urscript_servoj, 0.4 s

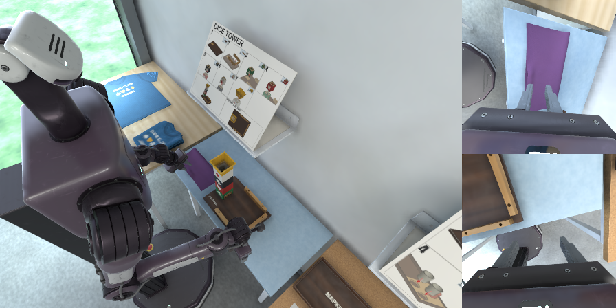R joints -24 -3 6 114 -7 -90 0, 327 -244 114, 0 0 -100, 1 -100 0, 82. L joints -42 19 -14 116 15 -46 110, 303 234 78, 45 7 -89, 88 15 46, 24. Torso joints 923. Base. Camera 186 -468 1089, 28 53 -80, 88 -48 -1
servoj([-0.4107, -0.0520, 0.1095, 1.9885, -0.1261, -1.5742, -0.0002]) # right
rq_move(65) # right
servoj([-0.7363, 0.3350, -0.2414, 2.0246, 0.2640, -0.8093, 1.9266]) # left
rq_move(199) # left
set_torso([0.923])
set_base([0.000, 0.000, 0.0000])

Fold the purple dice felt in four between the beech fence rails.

servoj([-0.4070, -0.0567, 0.1168, 1.9845, -0.1280, -1.5743, -0.0069]) # right
servoj([-0.7320, 0.3340, -0.2474, 2.0236, 0.2729, -0.8127, 1.9204]) # left
set_base([0.046, -0.053, 0.0943])
